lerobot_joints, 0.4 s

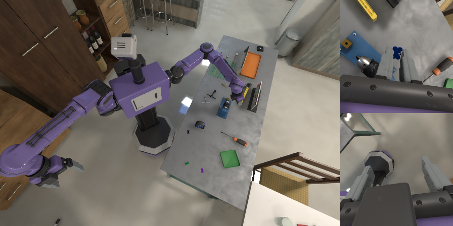R joints 159 -13 -64 81 79 -121 -19, 412 -458 458, 20 8 -98, 9 -99 -7, 94. L joints 74 109 107 114 49 89 57, 401 587 146, 28 30 -91, 93 -31 19, 18. Torso joints 747. Base. Camera 660 -125 1119, -40 21 -89, 49 87 -1
{"right_j1.pos": 158.9, "right_j2.pos": -12.7, "right_j3.pos": -64.1, "right_j4.pos": 80.7, "right_j5.pos": 78.6, "right_j6.pos": -121.0, "right_j7.pos": -18.7, "right_grip.pos": 100, "left_j1.pos": 73.8, "left_j2.pos": 109.2, "left_j3.pos": 106.6, "left_j4.pos": 114.4, "left_j5.pos": 49.1, "left_j6.pos": 88.8, "left_j7.pos": 56.6, "left_grip.pos": 19, "t1.pos": 747.3, "forward.pos": 0.0, "left.pos": 0.0, "turn_left.pos": 0.0}

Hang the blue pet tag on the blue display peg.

{"right_j1.pos": 159.0, "right_j2.pos": -12.7, "right_j3.pos": -64.0, "right_j4.pos": 80.6, "right_j5.pos": 78.6, "right_j6.pos": -121.1, "right_j7.pos": -18.6, "right_grip.pos": 100, "left_j1.pos": 80.3, "left_j2.pos": 119.6, "left_j3.pos": 95.0, "left_j4.pos": 113.3, "left_j5.pos": 50.7, "left_j6.pos": 65.5, "left_j7.pos": 72.2, "left_grip.pos": 18, "t1.pos": 746.6, "forward.pos": -0.2, "left.pos": 0.0, "turn_left.pos": 0.0}
